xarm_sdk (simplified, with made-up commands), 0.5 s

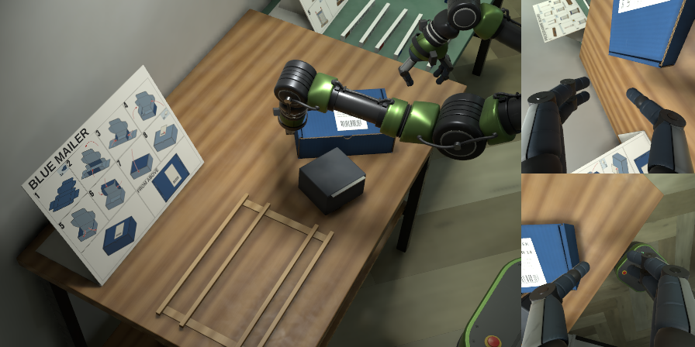R 575 -9 163, 1 -16 -99, -71 -69 11, 53, tips 0 -35 145, 12 34 146, -12 35 147. L 783 287 189, 51 -61 -60, -39 46 -80, 52, tips 0 35 146, 12 -34 146, -12 -34 147. Base. Camera 76 1351 1444, 38 -52 -76, -81 -59 0
right.set_servo_cartesian([574.7, -9.2, 163.0, 173.6, -6.9, -45.0])
right.set_gripper_position(356)
right.move_thumb(0.0, -35.4, 145.4)
right.move_index(11.5, 34.3, 146.2)
right.move_middle(-11.5, 34.8, 146.9)
left.set_servo_cartesian([782.7, 286.8, 189.2, -127.1, -0.2, -139.6])
left.set_gripper_position(351)
left.move_thumb(0.0, 35.2, 145.7)
left.move_index(11.5, -33.8, 146.5)
left.move_middle(-11.5, -34.0, 146.8)
base.move(0.0, 0.0, 0.0)

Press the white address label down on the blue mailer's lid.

right.set_servo_cartesian([551.4, -22.2, 169.7, 174.1, -5.3, -45.5])
right.set_gripper_position(358)
right.move_thumb(0.0, -35.5, 145.2)
right.move_index(11.5, 34.6, 146.2)
right.move_middle(-11.5, 34.8, 146.1)
left.set_servo_cartesian([782.9, 287.0, 188.8, -127.2, -0.2, -139.6])
left.set_gripper_position(352)
left.move_thumb(0.0, 35.4, 145.7)
left.move_index(11.5, -34.0, 146.4)
left.move_middle(-11.5, -33.9, 146.8)
base.move(0.0, -0.1, 0.0)
